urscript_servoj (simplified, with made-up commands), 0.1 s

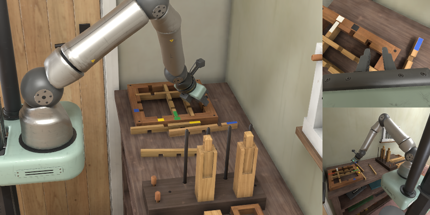R joints -7 50 26 112 18 -20 141, 570 307 79, 52 40 -76, 60 -80 -1, 25. Torso joints 584. Base. Camera 157 -1336 1041, 14 85 -51, 99 -15 1
servoj([-0.1145, 0.8747, 0.4536, 1.9580, 0.3212, -0.3502, 2.4530])
rq_move(196)
set_torso([0.584])
set_base([0.000, 0.000, 0.0000])

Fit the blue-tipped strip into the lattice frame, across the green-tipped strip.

servoj([-0.1893, 0.8403, 0.3576, 1.9992, 0.5762, -0.4850, 2.5129])
